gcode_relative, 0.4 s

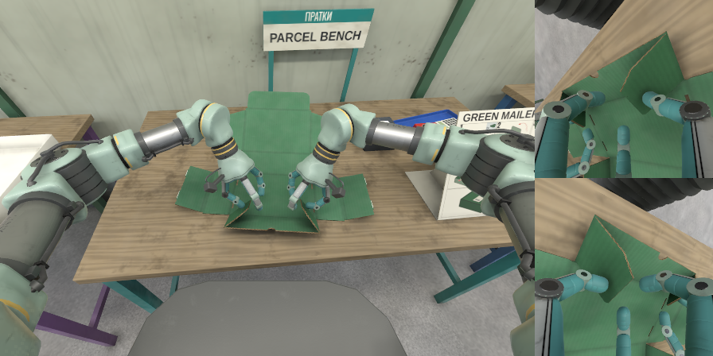R 478 -81 66, -26 36 -90, 16 93 32, 43, tips 0 -30 133, 26 14 133, -26 14 133. L 484 38 75, -28 -38 -88, -5 92 -38, 55, tips 0 36 146, 31 -18 147, -30 -18 147. Base. Head 0 48. Camera 106 0 590, 67 0 -75, 0 -100 0

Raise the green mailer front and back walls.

T1 G91 G1 X-14.4 Y21.6 Z-21.3 A6.5 B-3.5 C-2.1 S43.2
T2 G91 G1 X-9.1 Y-6.9 Z-12.1 A-2.1 B-1.7 C0.7 S55.1
T2 M100 (thumb) 0.0 0.3 1.0
